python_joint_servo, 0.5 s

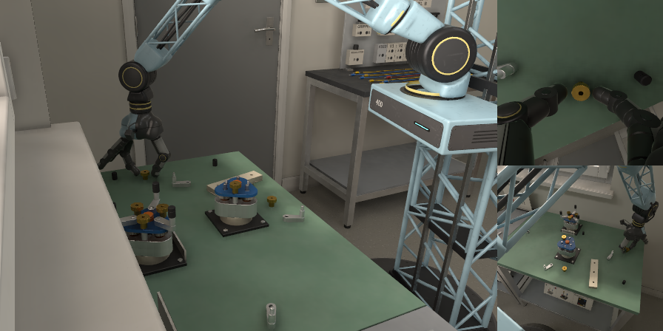R joints 12 57 -6 82 8 42 3, 812 -205 31, 0 1 -100, 91 -41 0, 34, tips 0 -30 176, 30 124 157, 0 28 178, -30 125 157. Torso joints 480. Base. Camera 792 1020 562, -21 -89 -40, -98 22 2
arm.servo_j([0.203, 0.998, -0.104, 1.425, 0.140, 0.726, 0.053])
arm.gripper.move(0.034)
arm.move_thumb(0.000, -0.030, 0.176)
arm.move_index(0.030, 0.124, 0.157)
arm.move_middle(0.000, 0.028, 0.178)
arm.move_ring(-0.030, 0.125, 0.157)
torso.move(0.480)
base.move(0.000, 0.000, 0.000)

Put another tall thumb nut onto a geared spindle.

arm.servo_j([0.201, 0.998, -0.104, 1.424, 0.140, 0.726, 0.055])
arm.gripper.move(0.021)
arm.move_thumb(0.000, -0.022, 0.176)
arm.move_index(0.030, 0.125, 0.157)
arm.move_middle(0.000, 0.021, 0.178)
